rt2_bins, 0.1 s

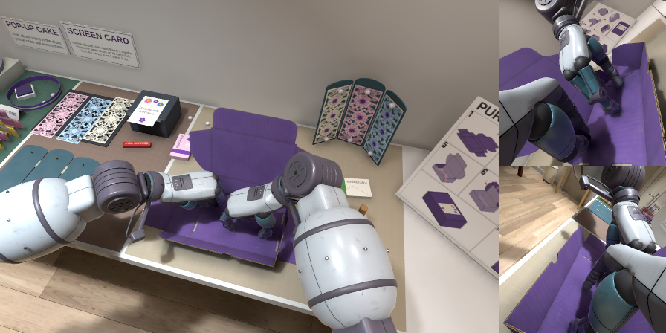R 627 -231 22, 2 0 -100, -2 100 0, 34, tips 21 21 153, 21 97 154, 8 55 93. L 676 -136 32, 39 -23 -89, -44 81 -39, 0, tips 17 -49 152, 26 -67 155, 9 -56 78. Base. Camera 237 -320 745, 62 14 -77, 26 -97 3

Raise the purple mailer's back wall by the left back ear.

0 128 128 128 128 128 128 171 128 128 128 128 128 128 128 128 128 127 127 125 128 128 128 255 128 128 128 128 128 128 128 128 128 128 128 128
